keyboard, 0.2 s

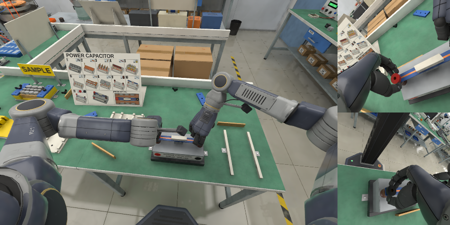R 134 516 289, 0 100 0, -59 0 -81, 25, tips 14 26 125, 24 65 125, 6 66 125, -10 40 66, -22 39 59. L -48 517 308, 0 100 0, -1 0 -100, 24, tips 16 -25 125, 24 -64 126, 6 -65 126, -10 -41 66, -21 -39 60. Base. Head 6 50. Camera 651, 0 77 64, 100 0 0

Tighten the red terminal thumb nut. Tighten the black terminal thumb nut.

R> a1 e15 x19 thumb 2 19 -7 index -1 -9 -3 middle 0 -9 -4 ring 0 0 -3 little 1 0 -3 L> d1 e14 x18 thumb 1 -19 -6 index -1 9 -3 middle -1 8 -3 ring 0 0 -3 little 0 0 -3
